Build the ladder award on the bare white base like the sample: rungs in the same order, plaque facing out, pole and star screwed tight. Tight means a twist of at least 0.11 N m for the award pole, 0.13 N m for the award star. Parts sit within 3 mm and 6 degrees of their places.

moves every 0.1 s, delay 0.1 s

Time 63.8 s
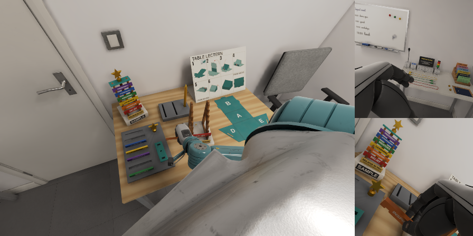C550 R509634333488594532486467593004t516537624i521555625m504555625e592593291 L352532218440564547564504577096t515512623i521394624m504394625e409501144 E458551

R554494505497505495500e538458511
R550496510495504495500e533453517
R537502521491503495500e520457526
R522506530487502496500t500508498m501496498e507465532
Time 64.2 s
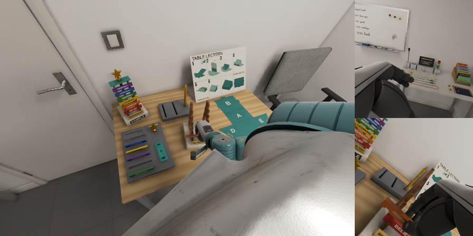C550 R529632338496597524489475596004t516537624i521555625m504555625e605574298 L352532218440564547564504577096t515512623i521394624m504394625e409501144 E458551

R509506528488501497500e499479527
R501505520492501498500e496491518
R499503511496501499500
R500502505498500500500
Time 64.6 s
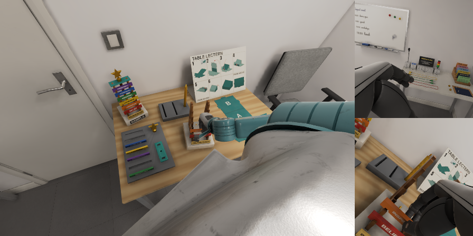C550 R532635346499599511490488599004t515536624i521555625m504555625e605568307 L352532218440564547564504577096t515512623i521394624m504394625e409501144 E458551

hold
hold
hold
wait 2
R499502503497499498500
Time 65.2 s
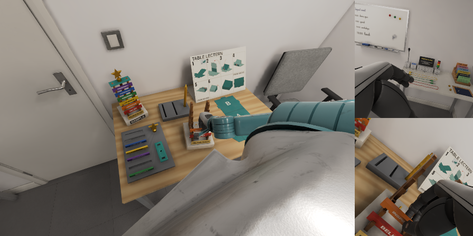C550 R532635347498599511490489599004t515536624i521555625m504555625e605568307 L352532218440565547564504577096t515512623i521394624m504394625e409501144 E458551

R498504506494497497500
R498505507493498498500
R499504505494499499500
R500504503496500500500
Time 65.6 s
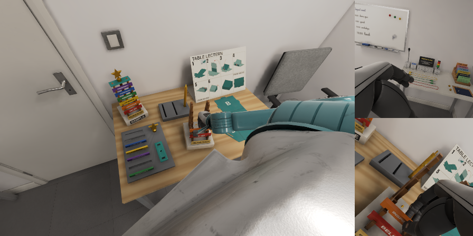C550 R531637348501600503487497599004t515536624i521555625m505555625e603566311 L352532218440565547564504577096t515512623i521394624m504394625e409501144 E458551

R500505501
R500505500
R500505499
R500504499
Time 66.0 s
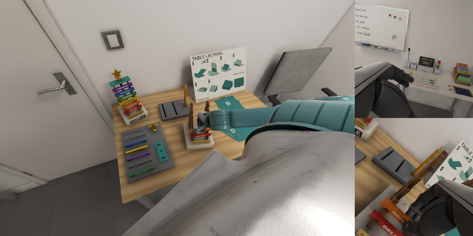C550 R531639349501600500487500599004t515536624i521555625m505555625e603568310 L352532218440565547564504577096t515512623i521394624m504394625e409501144 E458551

R500504500
hold
hold
Rt500507498i499496499m500497499
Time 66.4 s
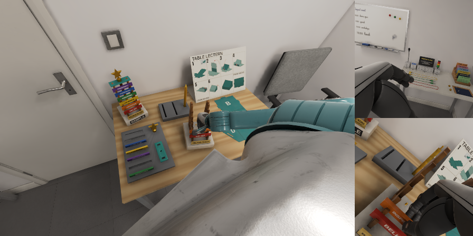C550 R531640349501600500487500599004t515536624i521555625m504555625e603568310 L352532218440565547564504577096t515512623i521394624m504394625e409501144 E458551

Rt500502500i500499500m500499500
Rt500499500i500501500m500501500
Rt500499500m500501500
Rt500498500i500502500m500502500
Rt500498500i500503500m500503500
Rt500495500i500506500m500507500
Ri500506500m500507500
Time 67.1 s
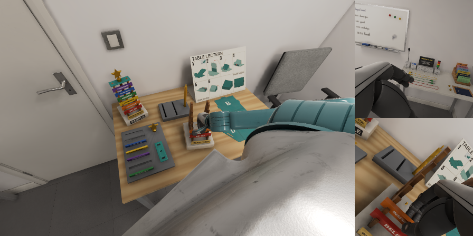C550 R531640349501600500487500599012t515533624i521559625m504559625e603568310 L352532218440565547564504577096t515512623i521394624m504394625e409501144 E458551

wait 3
Ri500501500
hold
hold
R500493499
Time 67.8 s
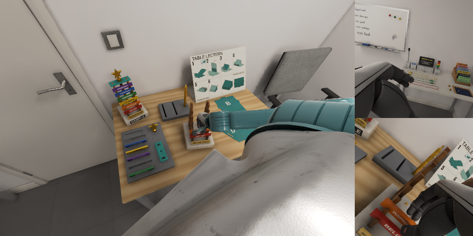C550 R531640349501600500487500599020t515530624i521564625m504564625e603568310 L352532218440565547564504577096t515512623i521394624m504394625e409501144 E458551

R500486498501500500500
R501485491505500500500
R501488482510500501500
R500490472514501503500
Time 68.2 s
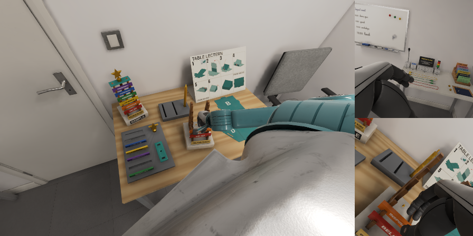C550 R532635346501600506487495599020t515529624i521564625m504564625e605567308 L352532218440565547564504577096t515512623i521394624m504394625e409501144 E458551

R496492468517501504500e505522468
R480498472515499504500
R462504478512497504500
R451508486508496504500
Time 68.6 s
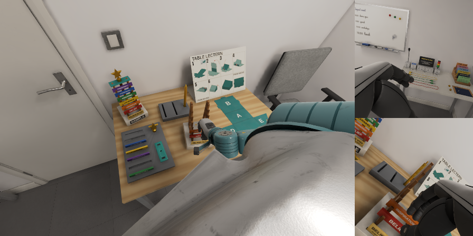C550 R526633335496596527488473595020t515529624i521564625m504564625e601582294 L352532218440564547564504577096t515512623i521394624m504394625e409501144 E458551

R446511492505496504500
R445512496502495504500e458538492
R445513497501495505500e458531497
R446514499500496505500e458526499
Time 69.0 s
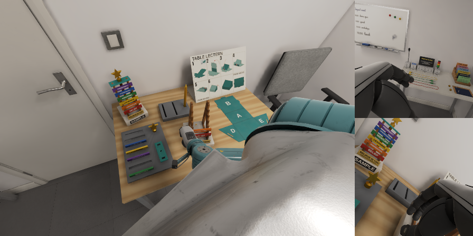C550 R503637332488594533484465592020t515529624i521564625m504564625e584599289 L352532218440565547564504577096t515512623i521394624m504394625e409501144 E458551

R446515500499496504500
R447515500498495502500
R447516500496495501500
R447517501494495498500
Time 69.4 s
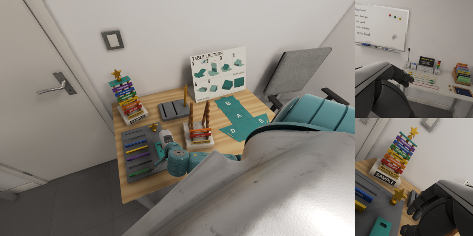C550 R479644332483594531479466592020t515529624i521564625m504564625e564608289 L352532218440565547564504577096t515512623i521394624m504394625e409501144 E458551

R448518501492495495500
R451518501491495492500e447502511
R456516501491495491500e450497512
R467513501492496492500
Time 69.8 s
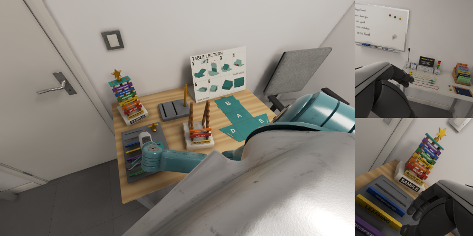C550 R458652332489598519471479593020t515529624i521564625m504564625e541609293 L352532218440565547564504577096t515512623i521394624m504394625e410501144 E458551

R478509500493497494500
R489505500
hold
R501500500500500500500
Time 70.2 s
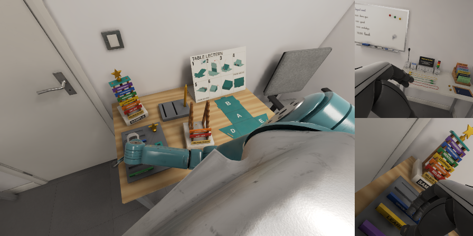C550 R450655332496599511466489593020t515529624i521564625m504564625e533608294 L352532218440565547564504577096t515512623i521394624m504394625e410501144 E458551

R501499500
hold
R500501500t500502500i500498500m500498500
R500506502497500499500t500503500i500499500
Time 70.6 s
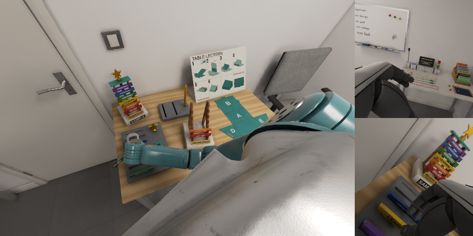C550 R450655332496599511466489593019t515530624i521564625m504564625e533608294 L352532218440565547564504577096t515512623i521394624m504394625e409501144 E458551

R499511503494500498500t501507498i500497499m500497499
R499512503493500498500t500501500i500501500m500499500
R499511502493500498500t500499500i500500501
Ri500500501
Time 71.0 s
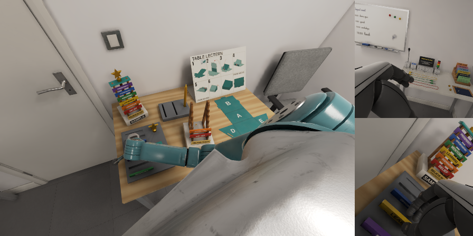C550 R450660333499600501466499594015t516533624i521563625m504562625e531607295 L352532218440565547564504577096t515512623i521394624m504394625e409501144 E458551

hold
R500500500
Rt500504501i500494500m500495500
hold
Rt500504500i500494500m500494500
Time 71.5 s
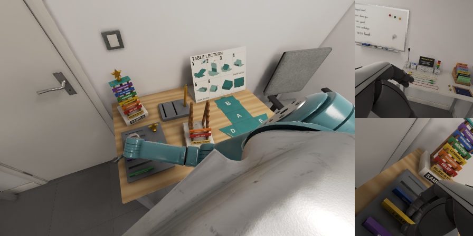C550 R449660333500600500466500594011t515533625i521560626m504560626e530607296 L352532218440565547564504577096t515512623i521394624m504394625e409501144 E458551

Rt500506500i500494500m500494500
Rt500504500i500494500m500494500
Rt500503499i500497499m500499499
Rt500508497i499496498m500499498
